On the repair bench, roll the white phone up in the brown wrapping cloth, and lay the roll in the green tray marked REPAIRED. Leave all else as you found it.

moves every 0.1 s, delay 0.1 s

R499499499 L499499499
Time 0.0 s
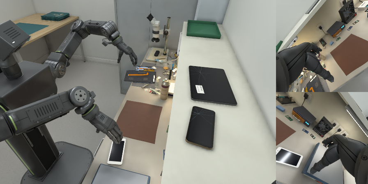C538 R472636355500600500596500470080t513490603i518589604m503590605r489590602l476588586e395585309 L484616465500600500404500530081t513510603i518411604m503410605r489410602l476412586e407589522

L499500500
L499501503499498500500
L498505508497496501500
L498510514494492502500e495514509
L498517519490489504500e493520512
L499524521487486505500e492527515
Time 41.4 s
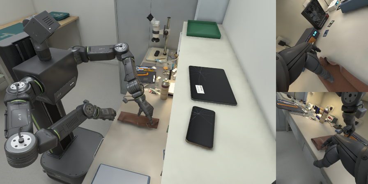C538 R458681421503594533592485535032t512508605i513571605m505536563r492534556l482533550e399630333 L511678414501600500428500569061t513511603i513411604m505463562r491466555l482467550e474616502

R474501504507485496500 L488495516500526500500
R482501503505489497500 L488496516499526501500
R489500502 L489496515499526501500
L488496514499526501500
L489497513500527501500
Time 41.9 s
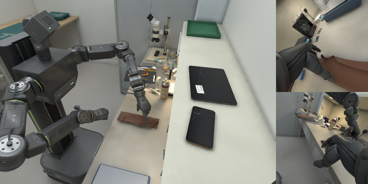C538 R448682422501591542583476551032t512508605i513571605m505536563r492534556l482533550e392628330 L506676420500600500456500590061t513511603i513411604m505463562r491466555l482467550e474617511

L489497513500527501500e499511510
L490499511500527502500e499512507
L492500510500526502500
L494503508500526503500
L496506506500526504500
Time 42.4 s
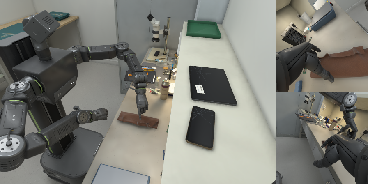C538 R448682422500591542582476552032t512508605i513571605m505536563r492534556l482533550e391628330 L502676425499600500490500599061t513511603i513411604m505463562r491466555l482467550e473621516

L497508503500525505500
L498508502499523505500
L499507501499518504500
L499505500500513503500
hold
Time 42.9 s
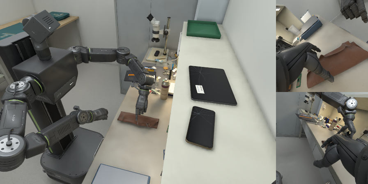C538 R448682422500591542582476551032t512508605i513571605m505536563r492534556l482533550e391628330 L501678426493600501521501598061t513511603i513411604m505463562r491466555l482467550e474628511

L499501500
L499500501500501500500
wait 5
R499500500
hold
hold
R499500500
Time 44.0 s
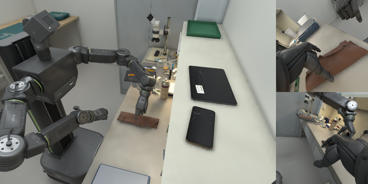C538 R448682422500591542582476551032t512508605i513571605m505536563r492534556l482533550e391628330 L501679426491600501527501596061t513511603i513411604m505463562r491466555l482467550e474629509

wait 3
Li501500500m499499509r500500503l501500501
Li503500500m499492526r500501520l501502512
Li504500500m498468539r498481541l499492532
Li504500500m499450531r497453542l495466539
Lm499463516r499451525l492448524
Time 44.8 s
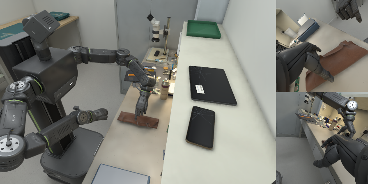C538 R448682422500591542582476551032t512508605i513571605m505536563r492534556l482533550e391628330 L501679426491600501527501596065t513511603i516411604m504455590r491466578l483469565e474629509

Lm500479502r500467506l495457504
Lm500490499r501485498l499476494
Lr500491498l501490495
Rt504502500i500503500 Lm500496500r500494499
Rt526515499i501514498m500500512r500499504l500500501
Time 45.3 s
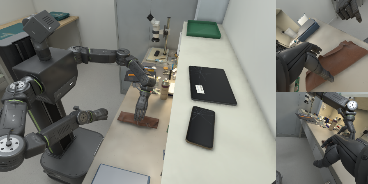C538 R448682422500591542582476551032t512508605i513571605m505536563r492534556l482533550e391628330 L501679426491600501527501596081t513511603i518411604m503412605r490413602l476414587e474629509

Rt543535489i504531491m498524538r499506527l499500514
Rt541553474i506540482m498568537r495540544l494517533
Rt516560463i507531482m499585511r495578528l485552531
Rt491549467i506518486m501564488r495576501l485564510
Rt487525483i504509491l488548491
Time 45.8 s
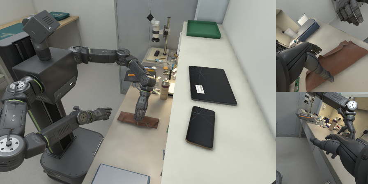C538 R448682422500591542582476551032t564560581i519612590m503597605r489571602l477551584e391628330 L501679426491600501527501596081t513511603i518411604m503410605r490410602l477415587e474629509

Rt492507497i502503497m500506495l496517491
Rt497497506i501495505m500484509r500496503l498504497
Rt493491511i502486513m500437512r502459515l502482510
Rt485487513i502481515m501415480r505422495l511448504
Rt480485510i501480513m501435452r505428461l516437477
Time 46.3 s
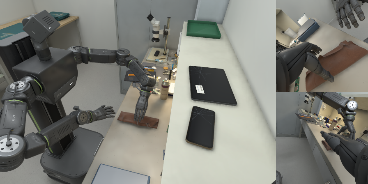C538 R448682422500591542582476551012t549581570i523613589m504599603r486603596l466593580e391628330 L501679426491600501527501596081t513511603i518411604m503410605r490410602l477415587e474629509

Rt485490504m501473454r502459451l511456462
Rt492497499i500492504r501491469l506487467
Rt497498500m500500493l502500485
Rt499498501r500501495l501501494
Rr500501496 L499502501
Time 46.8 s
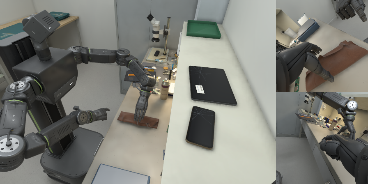C538 R448682422500591542582476551000t528568578i524593602m505534555r492531553l481531549e391628330 L501679426491600501527501596081t513511603i518411604m503410605r490410602l477415587e474629509

Rt500498500 L499507501
L499513501
L500518501
L500521501
L499521501
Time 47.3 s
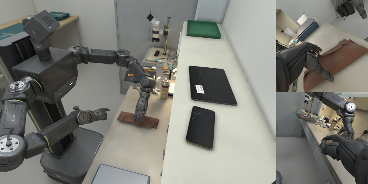C538 R448682422500591542582476551000t528565579i524592602m505534553r492532549l482531546e391628330 L501683426491600501527501596081t513511603i518411604m503410605r490410602l477415587e474631509

L499519501e500507496
L499516501
L499512501
hold
hold
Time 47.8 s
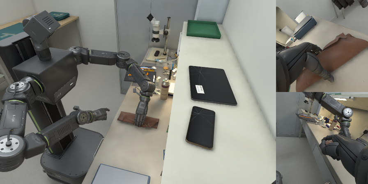C538 R448682422500591542582476551000t528565579i524592602m505534553r492532549l482531546e391628330 L501690426491600501527501596081t513511603i518411604m503410605r490410602l477415587e474634508

L499501501501499500500
hold
hold
hold
hold
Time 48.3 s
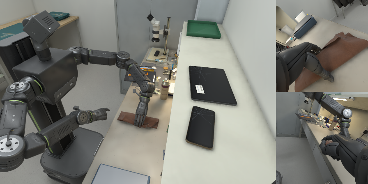C538 R448682422500591542582476551000t528565579i524592602m505534553r492532549l482531546e391628330 L501690426491600502527501596081t513511603i518411604m504410605r490410602l477415587e474634508

Lt500495501i500510501m500506500r500506500l499505503
Lt500489501m500512500r500512500
Lt500487501i500509501m500513500r500512500l500505502
Lt500494500i500507500m500507500r500506500l500504501
Lt500499501i500507501m500506501r500506500
Li500503501r500506501
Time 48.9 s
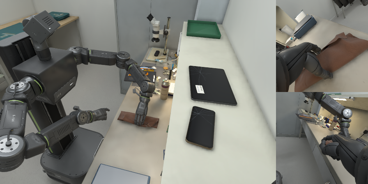C538 R448682422500591542582476551000t528565579i524592602m505534553r492532549l482531546e391628330 L501690426491600502527501596073t514505604i518419604m504418605r489419602l477425592e474634508

Lm500506501
Lt499497501m500505500
hold
Lt499495501m499500500r500505500l499498499
Lt500490502i499504500m500501500
Lt500485502i499506500m500503500
Lt500484503i499507501r501502500
Lt500484502i500507501m500504500l500498499
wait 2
L499501500
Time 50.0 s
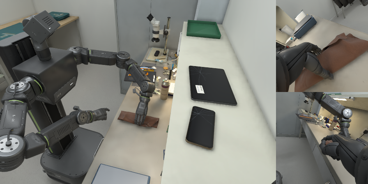C538 R448682422500591542582476551000t528565579i524592602m505534553r492532549l482531546e391628330 L501690427491600502527501596073t513506604i518421605m503420605r489421602l478428592e474634508

hold
R500501502 L496501501
R502502505500499500500 L492501502500501500500
R505505511 L484501505500502500500
R509509517500498500500 L476501507500503500500
R511510520500497500500 L469501510501503500500
R510509518 L466501511501504500500
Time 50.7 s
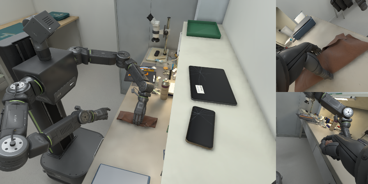C538 R449683424500591542582476552000t528565579i524592602m505534553r492532549l482531546e394630331 L498690427492600501528501596073t513506604i518421605m503420605r490421602l478428592e474634511

R507506513 L464501511501504500500
L463501511501504500500e497496518
L463501511501504500500e497495517
R500500501 L463501511501504500500e497496515
R500500501 L466501510e497497513
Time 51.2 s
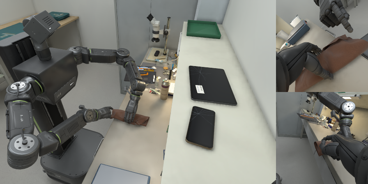C538 R452686429499591542580476554000t528565579i524592602m505534553r492532549l482531546e400633334 L485690431492600502532500595073t513506604i518421605m503420605r490421602l478427592e472633519

L472501508500503501500e497497512
L479501506e498500507
hold
L493501502501501500500
hold
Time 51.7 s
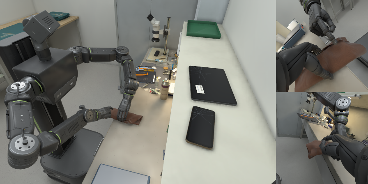C538 R452686429499591542581476554000t528565579i524592602m505534553r492532549l482531546e400633334 L476690434492600502535501594073t513506604i518421605m503420605r490421602l478427592e471632524

hold
hold
L499499500500500500500
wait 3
R499504500
R499510500 Lt500488502i500505501m500502500r500500501l499496499
R499516499499500500500 L499500501500500498500t499497501i500497500m500496500r500495501l499492497
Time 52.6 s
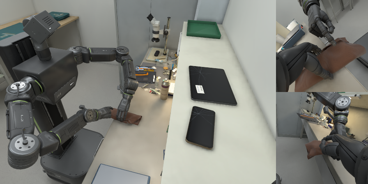C538 R452686429499591542580476554000t528565579i524592602m505534553r492532549l482531546e400633334 L475690434492600502535501594073t513506604i518421605m503420605r490421602l477426592e471632524

R499520500 L498501501499500496500t499503499i500492499m500491500r500493500l499488495
R499518500 L497500502498500492500t500505499m500491500r500492500l500491496
R499514500 L497500502497500490500t500506499i500494499m500493500r500492499l500493497
R499510500 L497499502496500490500t500503500m500495500r500496500
R499508500 L497499502497500491500
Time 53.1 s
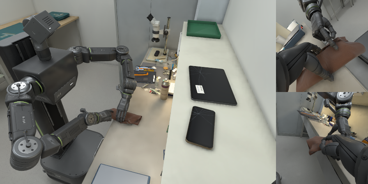C538 R452693429499591541580476554000t528565579i524592602m505534553r492532549l482531546e400637335 L475690434498600500535500594081t513510603i518412604m503410605r489411602l477414587e471631525

R499508500 Lm500499500
R499508500 Lm500502500
R499508500i498497501
R500507500
R500506500i497496501
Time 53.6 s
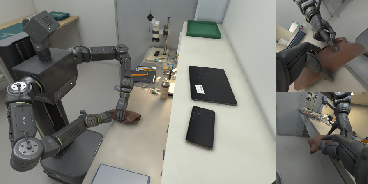C538 R452695429499591542580476554000t528565579i526595601m505534553r492532549l482531546e399640335 L474690434506600498535500594081t513511603i518411604m503409605r489410602l477414587e470630527

hold
Ri496495502 Ll499498499
hold
Ri495494503 Ll499498499
hold
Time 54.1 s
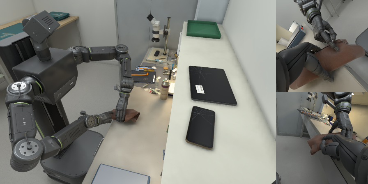C538 R452696429500591542580475554000t528565579i526595601m505534553r492532549l482531546e399640335 L474690434506600498535500594081t513511603i518411604m503410605r489410602l476412586e470630527

Ri494493503
R500503500499500501500
L500500500
R500503500i494493502 L501501500
Ri494493502
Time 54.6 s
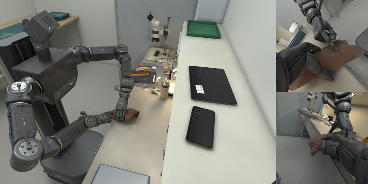C538 R452696429500590543580474555000t528565579i526594602m505534553r492532549l482531546e399640335 L474690434506600498535500594081t513511603i518411604m503410605r489410602l476411585e470630527

Ri494493502 Ll500501501
hold
Ri494493503
Lt500499500l500501501
Ri494492503
Lt500492502i500505501m500504500r500503500l500503502
R500504500 Lt500490502i500511501m500509500r500509500l500507504
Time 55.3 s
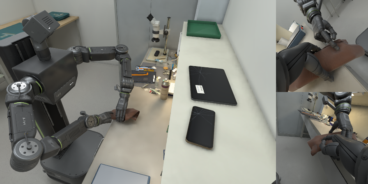C538 R452696429500590543580474555000t528565579i525593602m505534553r492532549l482531546e399640335 L475690434506600498535500594081t513510603i518411604m503410605r489410602l477412586e470630527

R500505500 L500501500i500513501m500512500r500511500l500509505
Ri494492502 L500502500500500500500t499497501i500505500m500511500r500511500l500502501
Lm500505500r500504500l500498499
Ri493492502 Lt499493501m500499500r500505500l500499499
Lt500483503i500506501m500501500l500499499
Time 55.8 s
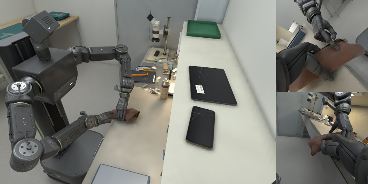C538 R452696429500590543579474555000t528565579i525593601m505534553r492532549l482531546e399641335 L475691434506600498536500593076t513510603i518420605m503423605r490423602l477415587e470631527

Ri493491503 Lt500476503i500511501m500503500l499499499
R501504499 Lt500473502i499514501m500505500
Lt500474501m500505500r500502500
Li499515501l500513506
Lm500504500
